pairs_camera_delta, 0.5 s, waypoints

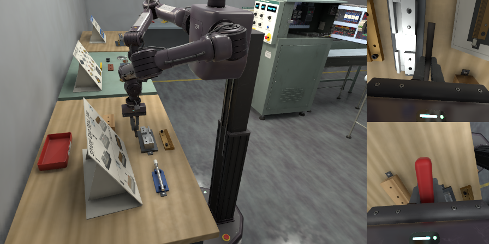R -247 -159 1378, -5 86 51, 100 8 -3, 17. L -238 26 1251, -4 87 49, -96 10 -25, 11. Base. Camera 725, 4 -87 -49

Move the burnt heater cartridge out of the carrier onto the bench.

R: position x=+0 y=-1 z=+0 grip=-17 | L: position x=-29 y=+48 z=+31 rotation rx=+0.2 ry=-0.1 rz=+0.2 grip=+13 | base forward=+0 left=+0 turn_left=+0.0
